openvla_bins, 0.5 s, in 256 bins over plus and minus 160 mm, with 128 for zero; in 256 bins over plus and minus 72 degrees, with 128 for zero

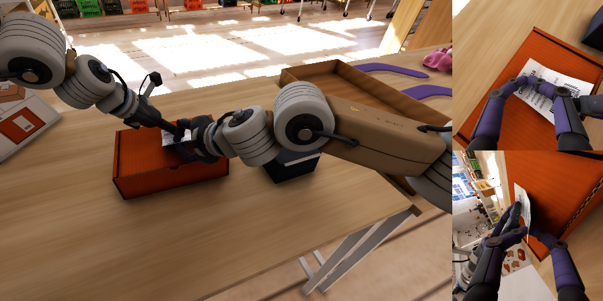R -108 -19 499, -62 0 79, 20 97 15, 0, tips 0 -6 145, 0 7 146. L -136 -55 562, 38 23 90, 79 43 -44, 0, tips 0 7 145, 0 -6 146. Base. Head 9 44. Camera 447, 0 -72 -70

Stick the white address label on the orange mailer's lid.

128 128 128 128 128 128 0 128 128 128 128 128 128 128 132 131 128 128 128 0 128 115 121 128 146 116 128 128 128 128 128
